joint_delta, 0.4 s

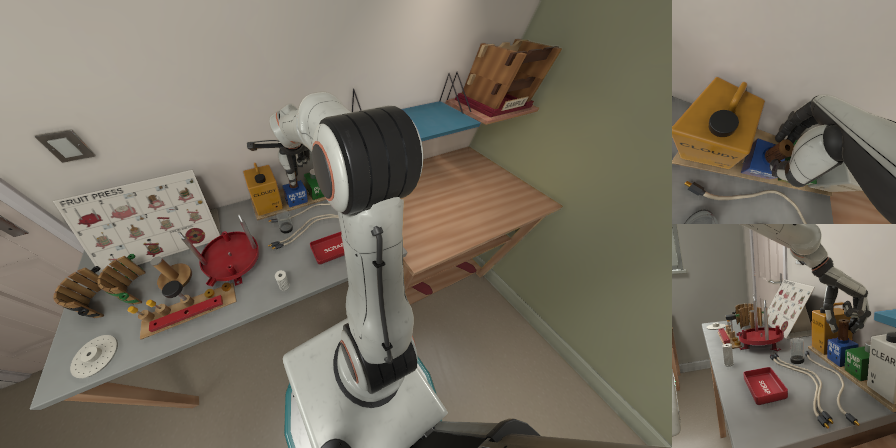R joints 6 14 100 -23 35 12, 705 -72 133, 0 1 -100, 95 -30 0, 35, tips 22 38 176, 34 93 178, 8 94 178, -14 57 94, -30 56 85. Torso joints 357. Camera 10 119 666, 57 -32 -76, -48 -88 0

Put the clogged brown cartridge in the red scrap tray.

R499501500499501500488t500506500i500492500m500493500r500501500l500500500
